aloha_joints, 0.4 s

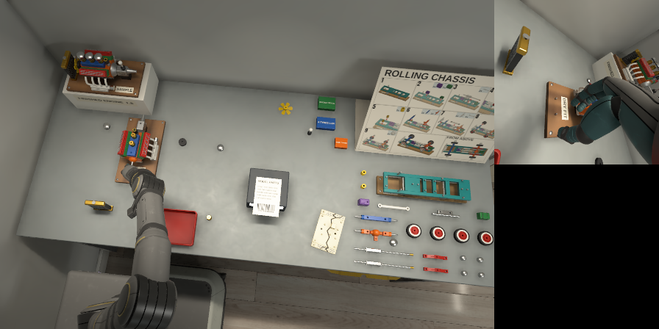R joints 73 34 71 125 2 21 -68, 446 38 93, 7 -2 -100, 60 80 3, 38, tips 12 14 105, 17 65 106, 3 65 105. Torso joints 522. Base. Camera 182 -310 1153, 31 3 -95, 10 -99 0
[1.270, 0.598, 1.241, 2.184, 0.033, 0.365, -1.183, 0.47, 0.012, 0.014, 0.105, 0.017, 0.065, 0.106, 0.003, 0.065, 0.105, 0.522, 0.000, 0.000, 0.000]

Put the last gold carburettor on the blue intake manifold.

[1.632, 0.631, 1.247, 2.276, 0.032, 0.359, -1.266, 0.47, 0.012, 0.014, 0.105, 0.017, 0.065, 0.106, 0.003, 0.065, 0.105, 0.522, 0.000, 0.000, 0.000]
